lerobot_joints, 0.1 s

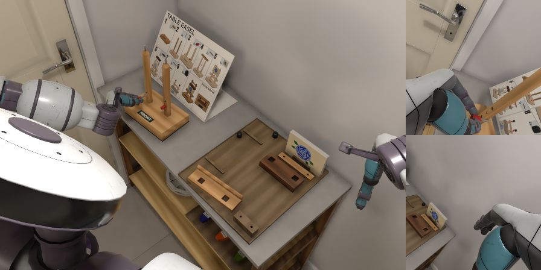R joints 10 110 12 127 81 -54 50, 575 -387 422, 0 0 -100, 100 0 0, 119, tips 21 -14 152, 30 130 154, 6 130 155. L joints 100 69 -118 113 5 -64 -169, 718 443 138, 82 -25 -51, -17 -97 19, 0, tips 22 -45 153, 25 -72 155, 9 -55 79. Torso joints 521. Base. Camera -27 -307 1129, 55 34 -76, 52 -86 0
{"right_j1.pos": 9.6, "right_j2.pos": 110.3, "right_j3.pos": 12.0, "right_j4.pos": 126.9, "right_j5.pos": 81.0, "right_j6.pos": -54.2, "right_j7.pos": 49.9, "right_grip.pos": 100, "right_thumb_x.pos": 21.3, "right_thumb_y.pos": -13.6, "right_thumb_z.pos": 151.9, "right_index_x.pos": 29.9, "right_index_y.pos": 129.6, "right_index_z.pos": 153.6, "right_middle_x.pos": 5.7, "right_middle_y.pos": 130.3, "right_middle_z.pos": 154.5, "left_j1.pos": 99.8, "left_j2.pos": 69.2, "left_j3.pos": -118.4, "left_j4.pos": 113.3, "left_j5.pos": 4.6, "left_j6.pos": -64.2, "left_j7.pos": -168.8, "left_grip.pos": 0, "left_thumb_x.pos": 21.6, "left_thumb_y.pos": -44.5, "left_thumb_z.pos": 152.8, "left_index_x.pos": 24.5, "left_index_y.pos": -72.3, "left_index_z.pos": 154.7, "left_middle_x.pos": 8.8, "left_middle_y.pos": -55.2, "left_middle_z.pos": 78.9, "t1.pos": 521.1, "forward.pos": 0.0, "left.pos": 0.0, "turn_left.pos": 0.0}

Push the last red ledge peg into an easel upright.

{"right_j1.pos": 9.4, "right_j2.pos": 110.4, "right_j3.pos": 12.0, "right_j4.pos": 126.8, "right_j5.pos": 81.0, "right_j6.pos": -54.1, "right_j7.pos": 49.8, "right_grip.pos": 100, "right_thumb_x.pos": 21.2, "right_thumb_y.pos": -13.5, "right_thumb_z.pos": 151.9, "right_index_x.pos": 30.0, "right_index_y.pos": 129.5, "right_index_z.pos": 153.6, "right_middle_x.pos": 5.7, "right_middle_y.pos": 130.2, "right_middle_z.pos": 154.5, "left_j1.pos": 97.2, "left_j2.pos": 68.9, "left_j3.pos": -118.5, "left_j4.pos": 108.3, "left_j5.pos": -1.1, "left_j6.pos": -59.8, "left_j7.pos": -165.5, "left_grip.pos": 0, "left_thumb_x.pos": 22.6, "left_thumb_y.pos": -55.0, "left_thumb_z.pos": 149.8, "left_index_x.pos": 26.0, "left_index_y.pos": -61.8, "left_index_z.pos": 151.5, "left_middle_x.pos": 8.8, "left_middle_y.pos": -55.2, "left_middle_z.pos": 78.8, "t1.pos": 521.1, "forward.pos": 0.0, "left.pos": 0.0, "turn_left.pos": 0.0}
